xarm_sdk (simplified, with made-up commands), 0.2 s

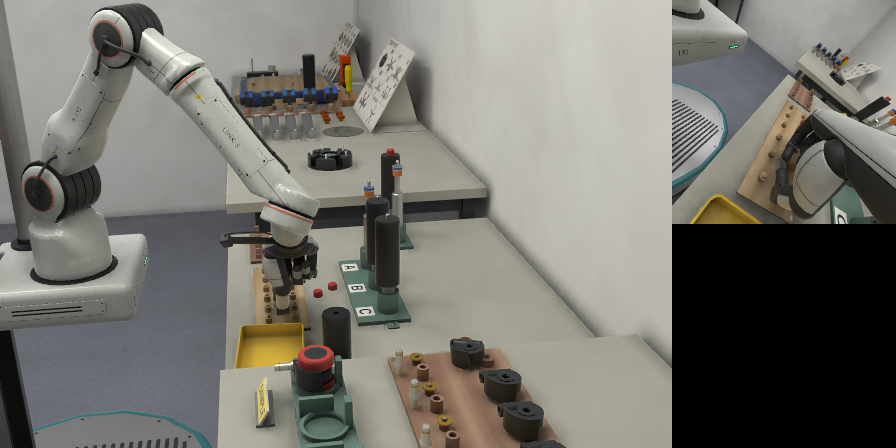R 471 -128 24, 0 4 -100, 1 100 4, 6, tips 24 46 155, 25 83 157, 9 63 94, -14 59 84, -31 58 76. Base. Camera 425 -1483 701, 11 93 -35, 99 -13 -3
arm.set_servo_cartesian([471.1, -128.1, 23.6, 177.9, 0.1, 179.6])
arm.set_gripper_position(35)
arm.move_thumb(24.4, 46.1, 155.0)
arm.move_index(25.4, 83.1, 157.3)
arm.move_middle(9.3, 62.9, 94.3)
arm.move_ring(-14.4, 59.3, 84.1)
arm.move_little(-30.6, 57.8, 76.4)
base.move(0.0, 0.0, 0.0)

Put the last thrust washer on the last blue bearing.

arm.set_servo_cartesian([484.1, -115.5, 57.9, 177.9, 0.0, 176.6])
arm.set_gripper_position(13)
arm.move_thumb(24.5, 48.2, 154.0)
arm.move_index(26.3, 79.9, 155.7)
arm.move_middle(9.3, 61.9, 96.2)
arm.move_ring(-14.4, 59.3, 85.0)
arm.move_little(-29.6, 56.8, 77.4)
